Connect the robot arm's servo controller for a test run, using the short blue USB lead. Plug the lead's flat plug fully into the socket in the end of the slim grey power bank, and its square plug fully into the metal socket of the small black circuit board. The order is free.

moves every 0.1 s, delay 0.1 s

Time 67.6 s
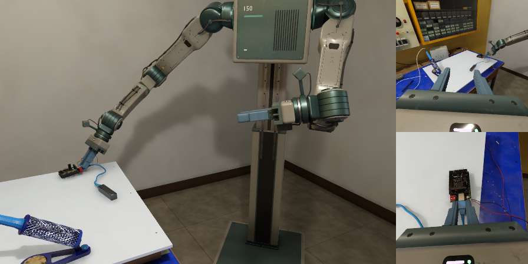C518 R380625544450576459437500577015e447544639 L524547444405518524527514595051e605565512

hold
hold
hold
hold
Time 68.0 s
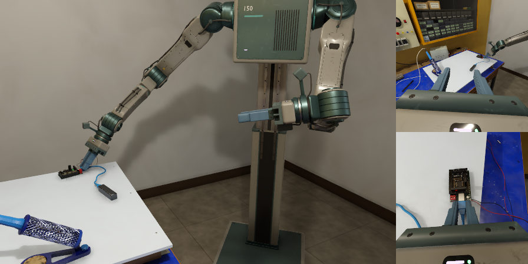C518 R380626544450576458436501577015e448545639 L524547444405518524527514595051e605565512

hold
hold
R501498501500500500517
hold
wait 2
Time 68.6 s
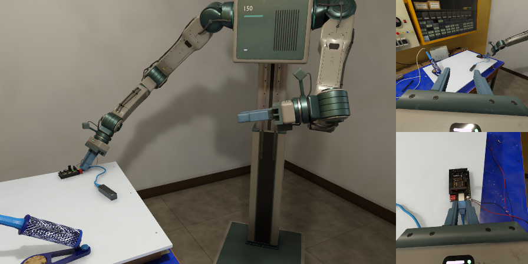C518 R380626544450576458436501577015e448545639 L524547444405518524527514595051e605565512

hold
hold
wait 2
R505489502
R508480505
